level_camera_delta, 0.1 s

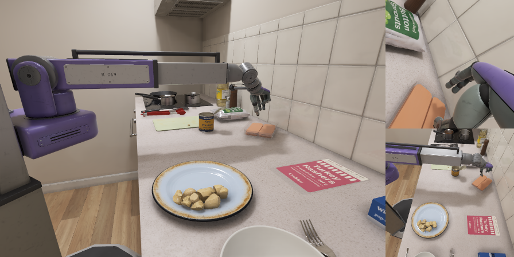R 320 226 938, 26 96 0, 54 -15 83, 55, tips 15 13 122, 24 83 123, 6 83 123, -9 31 79, -18 32 70. Camera 324, 0 32 95, 100 1 0

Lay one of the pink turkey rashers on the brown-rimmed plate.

R506508513489487507499t500500500i500500500m500500500r500500499l501500500
